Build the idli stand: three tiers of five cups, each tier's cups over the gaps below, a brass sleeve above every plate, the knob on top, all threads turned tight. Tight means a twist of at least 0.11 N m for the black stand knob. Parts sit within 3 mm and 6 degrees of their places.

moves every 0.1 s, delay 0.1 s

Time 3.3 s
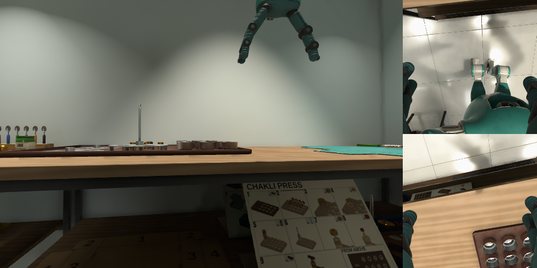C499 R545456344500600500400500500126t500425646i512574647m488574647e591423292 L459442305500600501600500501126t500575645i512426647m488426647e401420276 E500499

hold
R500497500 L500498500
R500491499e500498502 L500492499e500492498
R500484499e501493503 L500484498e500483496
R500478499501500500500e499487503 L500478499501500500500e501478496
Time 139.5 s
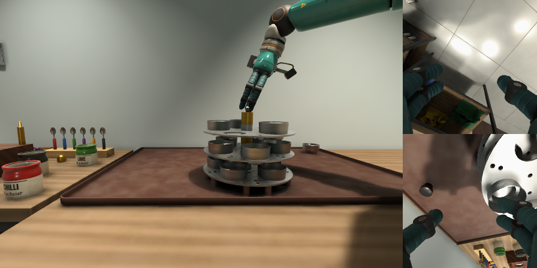C507 R540496385466593510470499404065t500458645i512541646m488540647e604447320 L378494223500600501416500446066t500542645i512459647m488460647e397441151 E454507

R532521535500506499500e492503509
R532522535501506499500
R531522534501506500500
R531524533500506500500
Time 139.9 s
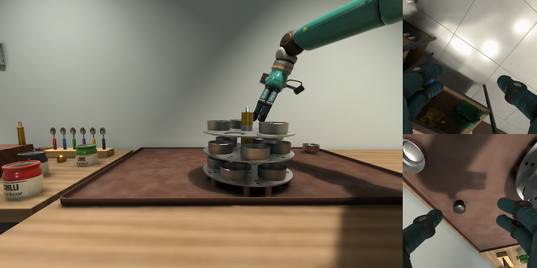C507 R554505401467593513462500407065t500458645i512541646m488540647e600448324 L378494223500600501416500446066t500542645i512459647m488460647e397441151 E454507

R531527532500506499500
R529530531501506499500
R522527525501505500500
R513520514
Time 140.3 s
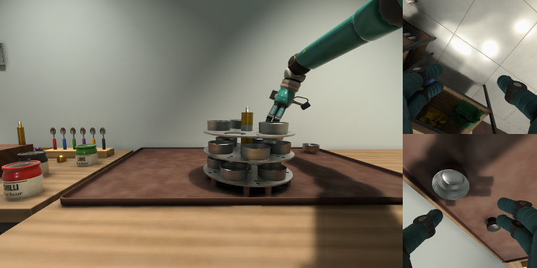C507 R567516415468594516454499411065t500458645i512541646m488540647e591452332 L378494223500600500416500446066t500542645i512459647m488460647e397441151 E454507

R505512505
R501505501
hold
hold
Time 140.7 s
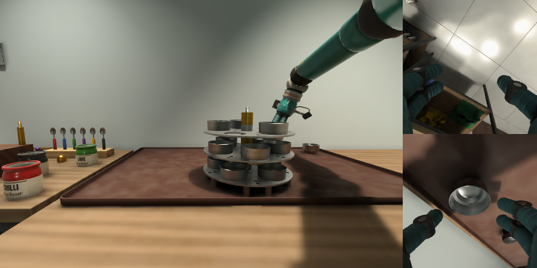C507 R571522419468593517452500412066t500458645i512541646m488540647e587455336 L378494223500600500416500446066t500542645i512459647m488460647e397441151 E454507

R500509500t500509500i500492500m500492500
R500518500t500512500i500488500m500488500
R500517500t500512500i500488500
R500511500t500503500i500497500m500497500
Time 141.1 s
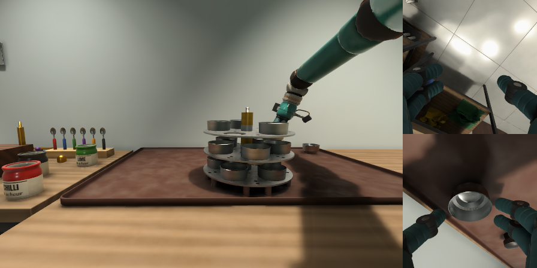C507 R571526419468593517452500412054t500464645i512535647m488535647e587456336 L378494223500600500416500446066t500542645i512459647m488460647e397441151 E454507

Rt500506499i500496499m500496499
Rt500511497i500494498m500492498
Rm500491498
R500499500t500512497i500493499m500489498
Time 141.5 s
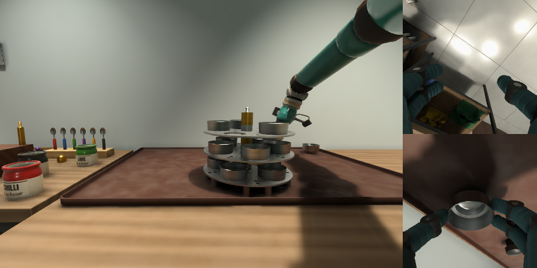C507 R571529419468593517452500412048t500468645i512531646m488533646e586456337 L378494223500600500416500446066t500542645i512459647m488460647e397441151 E454507

R500489498t500511498
R500477494500498500500
R501468481500493500500
R501465466500488500500
